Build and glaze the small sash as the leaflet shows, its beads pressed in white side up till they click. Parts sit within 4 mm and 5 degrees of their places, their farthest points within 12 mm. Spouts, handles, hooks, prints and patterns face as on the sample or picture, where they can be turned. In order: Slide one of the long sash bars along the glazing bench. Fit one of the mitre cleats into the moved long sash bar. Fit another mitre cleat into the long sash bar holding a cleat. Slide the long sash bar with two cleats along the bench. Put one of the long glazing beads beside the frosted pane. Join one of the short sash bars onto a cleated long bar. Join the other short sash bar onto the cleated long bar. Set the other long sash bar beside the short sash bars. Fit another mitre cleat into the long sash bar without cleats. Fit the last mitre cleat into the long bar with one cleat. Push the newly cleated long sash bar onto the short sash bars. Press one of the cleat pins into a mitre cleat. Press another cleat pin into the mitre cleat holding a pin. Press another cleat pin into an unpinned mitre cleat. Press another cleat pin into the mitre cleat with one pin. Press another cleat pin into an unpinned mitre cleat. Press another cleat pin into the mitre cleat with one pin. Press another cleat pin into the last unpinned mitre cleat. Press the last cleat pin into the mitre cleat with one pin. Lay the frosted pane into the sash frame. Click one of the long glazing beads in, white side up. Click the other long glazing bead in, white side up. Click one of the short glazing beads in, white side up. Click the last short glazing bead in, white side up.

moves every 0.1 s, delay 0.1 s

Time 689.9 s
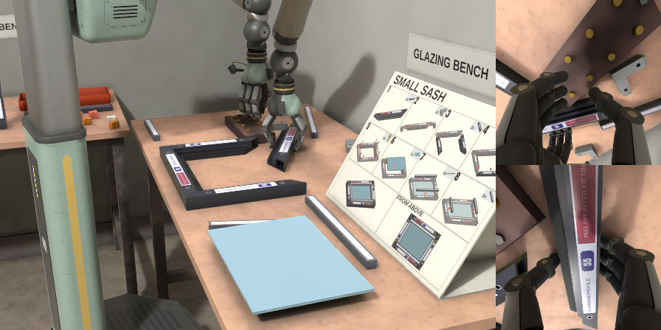C521 R525634645502600499597498477049t500465644i523532647m500532646r477532646e531513591 L506619676500600500553500585030t500524645i523477647m500476646r477477646e460516724

L533500531500469499500
L527506526500474500500
L519511519500482500500
L510512510501490499500
L503511504501496499500
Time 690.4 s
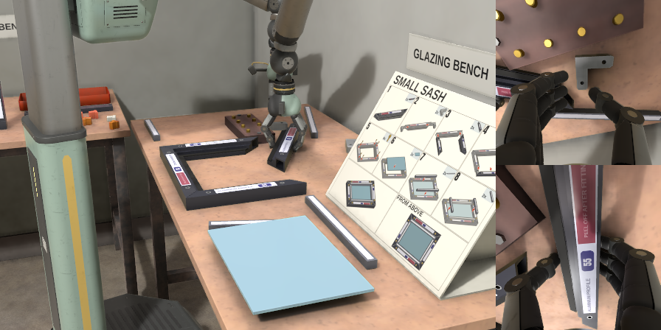C521 R525634645502600499597498477049t500465644i523532647m500532646r477532646e531513591 L523622691499600499505501600030t500524645i523477647m500476646r477477646e462519720

L500506500
hold
L498499500
hold
L498500500500499500500
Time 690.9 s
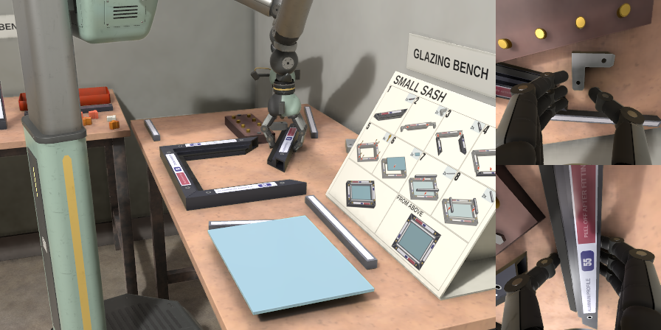C521 R525634645502600499597498477049t500465644i523532647m500532646r477532646e531513591 L524626692500600500501500600030t500524645i523477647m500476646r477477646e463522719

L497505499500497500500
L495511499500495500500
L496515500500496500500
L497517500500497500500
L497514499
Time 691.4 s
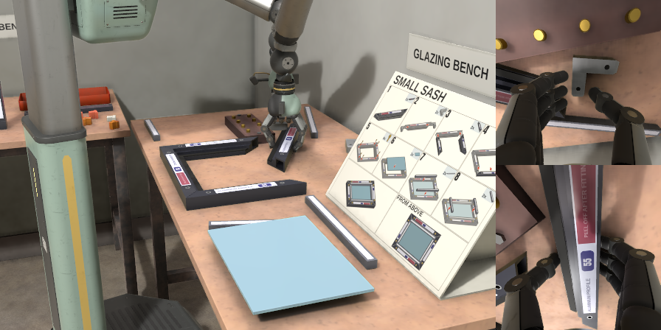C521 R525634645502600499597498477049t500465644i523532647m500532646r477532646e531513591 L523630692500600500495500600030t500524645i523477647m500476646r477477646e462525718

L498508500
R498498500 L498504500
R498498500500499501500 L499502499t500498500i500503499m500501500r500500501
Lt500495500i500506499m500504500r500503500
L499500499r500504500
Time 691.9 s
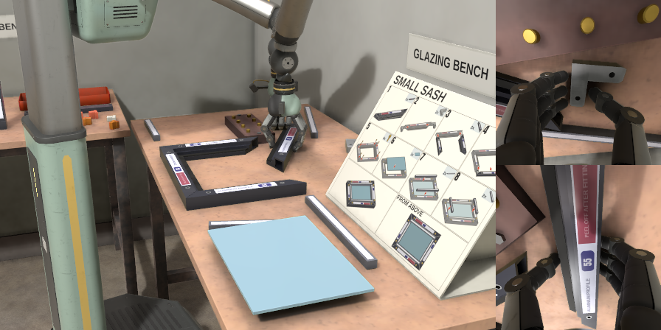C521 R525634645501600499597498477049t500465644i523532647m500532646r477532646e531513591 L523635692500600500494500600030t500524645i523477647m500477646r477478646e462528717

L499501500t500495500i500505500m500504500r500504500
Lt500495500i500504500m500504500r500504500
Lt500495500i500504500m500504500r500504500
Lt500501500i500499500m500504500r500504500
Lt500498499i500501500m500499500r500499500
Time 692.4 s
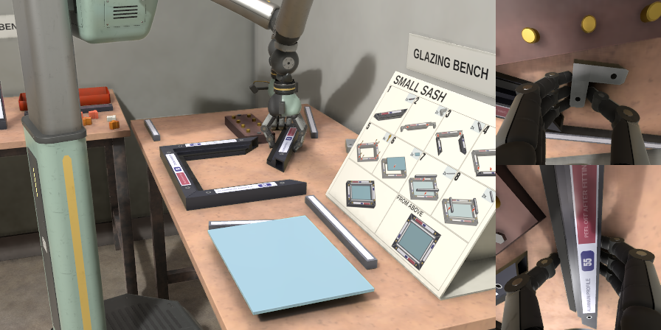C521 R525634645501600499597499478049t500465644i523532647m500532646r477532646e531513591 L523635692500600500494500600019t500519645i523483647m500482646r477484646e462528717

Lt500490496i500505498m500503499r500503499
Lt500482493i500509497m500507498r500506498
L498497500t500478490i500511496m500510496r500510496
L498494500t500480491i500511496m500510496
L499486500i500512496m500511496r500511496
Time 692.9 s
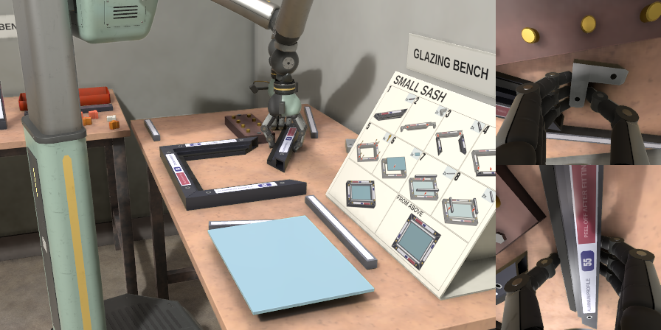C521 R525634645501600499598499478049t500465644i523532647m500532646r477532646e531513591 L523635692500600500494500600016t500516644i523484646m500483646r477484646e462528717

L499478500500501500500
L499473501500509500500
L500472503500518500500
L501479505500527501500e504479498
L502486506500535501500e505481495
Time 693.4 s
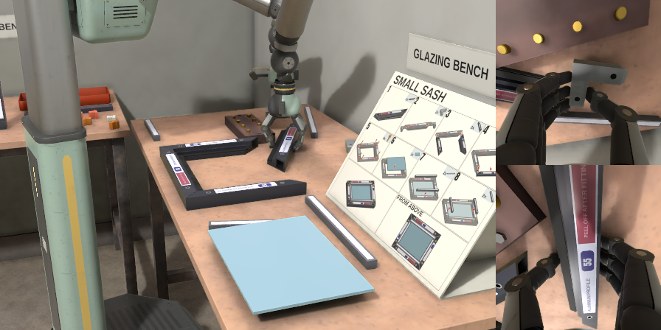C521 R525634645501600499598499478049t500465644i523532647m500532646r477532646e531513591 L523624693500600500508500600016t500516644i523484646m500483646r477484646e462521720

L503491505500538500500e504485495
L503493505500538500500
L502495506500538500500
L502496507500538500500
L503497506500538500500
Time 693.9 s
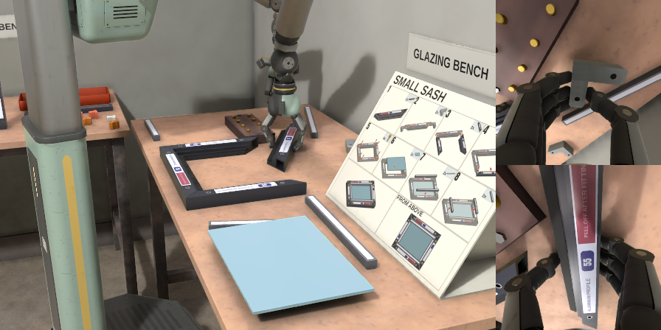C521 R525634645501600499598499478049t500465644i523532647m500532646r477532646e531513591 L525620696500600500570500571016t500516644i523484646m500483646r477484646e464512719

L503497506500538500500
L503497506500538500500
L503498506500538500500
L503498506500539499500e502499496
L502499506500539499500e501504499
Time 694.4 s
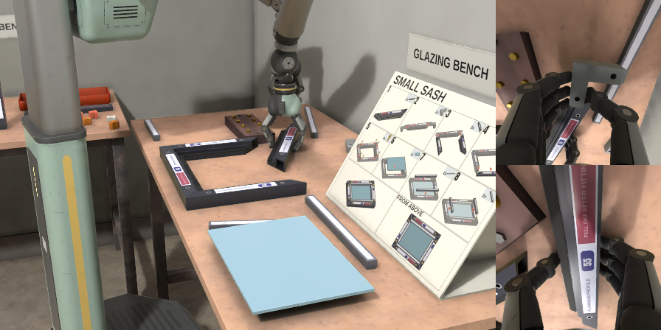C521 R525634645501600499598499478049t500465644i523532647m500532646r477532646e531513591 L528619699499600500600501507016t500516644i523484646m500483646r477484646e465507716

L502500507500538500500e501508497
L503500506500538500500e503506495
L503499505500539500500e503506495
L503498506501539499500e502504496
L502501506500538500500e501506494
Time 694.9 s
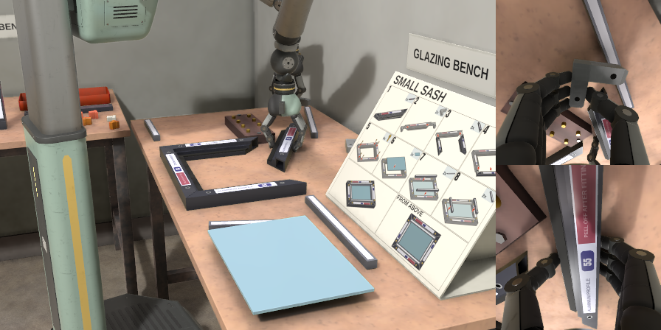C521 R525634645501600499598499478049t500465644i523532647m500532646r477532646e531512591 L530619703500600500578500438016t500516644i523484646m500483646r477484646e465509715

L502502507500538500500e503506494
L502504506500539500500e502509494
L503503506500539499500e503506494
L502508505500537500500e504506489
L502510505500534500500e506506487
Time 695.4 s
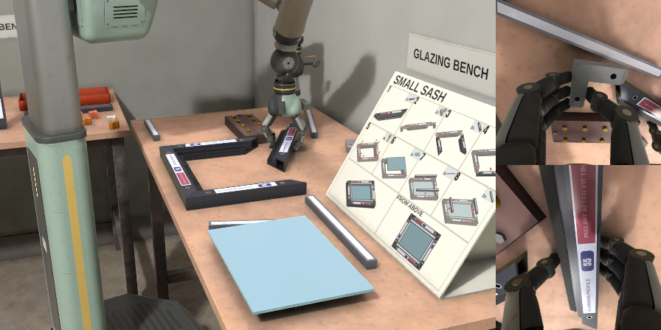C521 R525634645501600499598499478049t500465644i523532647m500532646r477532646e531512591 L532622706500600500517500402016t500516644i523484646m500483646r477484646e466511714

L501516504501524499500e505513489
L501521502500514499500e503520489
L499520501500507500500
L498512500
L498504500
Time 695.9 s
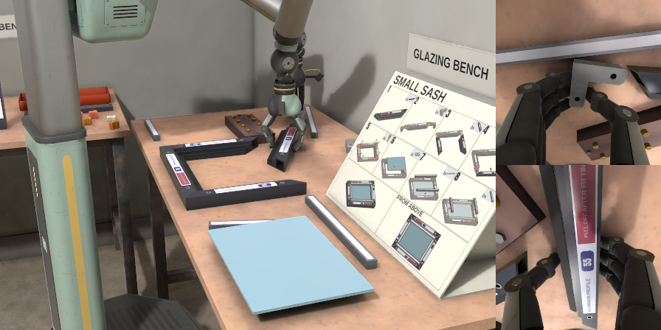C521 R525634645501600499598499478049t500465644i523532647m500532646r477532646e531513591 L534632708500600500478500403016t500516644i523484646m500483646r477484646e468517708

hold
hold
hold
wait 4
L495500497500499500500
L492501493500497499500
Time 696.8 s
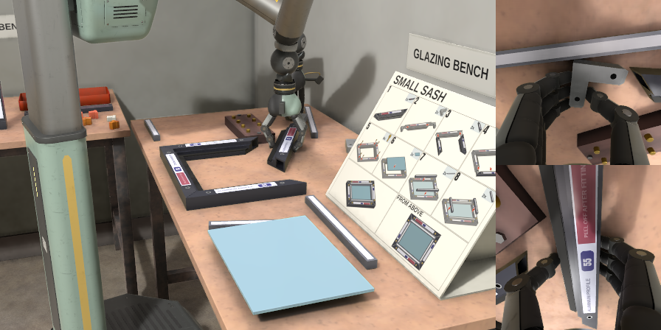C521 R525634645501600499598499478049t500465644i523532647m500532646r477532646e531512591 L533633708500600500478500402016t500516644i523484646m500483646r477484646e468518708

L489502491500496499500
L489502491500496500500
L491502488500497500500
L494500486500498500500
L495499484
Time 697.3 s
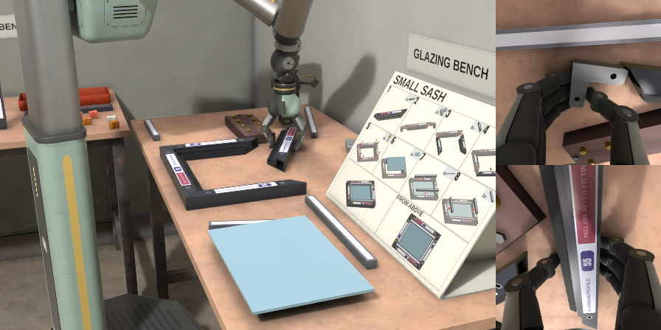C521 R525634645501600499598499478049t500465644i523532647m500532646r477532646e531512591 L529635702500600500484500401016t500516644i523484646m500483646r477484646e467517711

L495499480
L494499477
L492498476
L492498477
L493499480
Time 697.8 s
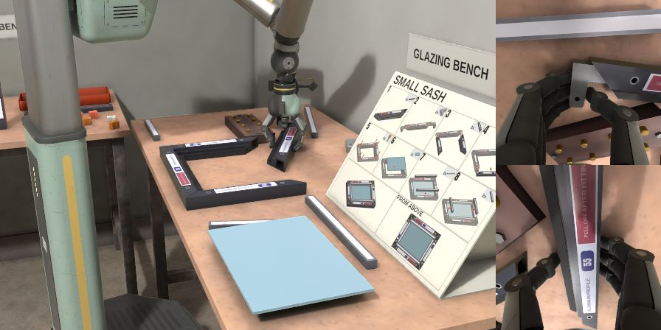C521 R525634645501600499598499478049t500465644i523532647m500532646r477532646e531512591 L527634691500600500484500401016t500516644i523484646m500483646r477484646e468516709

L495499484
L496499489
L497499495
hold
L498499497
